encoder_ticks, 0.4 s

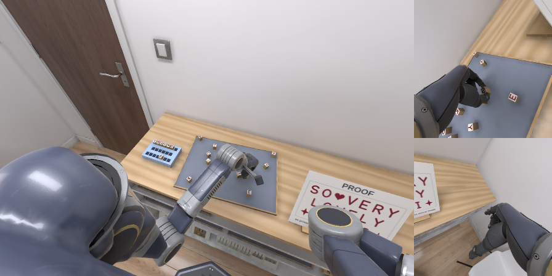R joints -13 59 71 127 -42 -99 -45, 334 -445 256, 0 0 -100, 68 -73 0, 72, tips 15 -12 123, 15 106 124, 6 44 75, -10 40 66, -22 39 60. L joints -7 13 -4 93 5 -70 -6, 512 100 62, 0 0 -100, -95 30 0, 5, tips 15 -33 125, 15 -62 126, 6 -44 70, -10 -40 62, -21 -40 55. Torso joints 640. Base. Head 32 47. Camera 101 42 701, 58 36 -73, 53 -85 0
1897,2714,2855,3497,1565,925,1531,72,15,-12,123,15,106,124,6,44,75,-10,40,66,-22,39,60,1970,2201,1999,3110,2107,1254,1979,5,15,-33,125,15,-62,126,6,-44,70,-10,-40,62,-21,-40,55,640,0,0,2048,2413,2583

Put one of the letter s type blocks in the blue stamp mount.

1897,2714,2855,3497,1565,925,1531,72,15,-12,123,16,106,124,6,44,75,-10,41,67,-21,40,61,2060,2183,2060,3186,2140,1189,1906,0,16,-42,123,17,-53,124,6,-44,65,-10,-41,58,-21,-41,52,640,0,0,2048,2413,2584
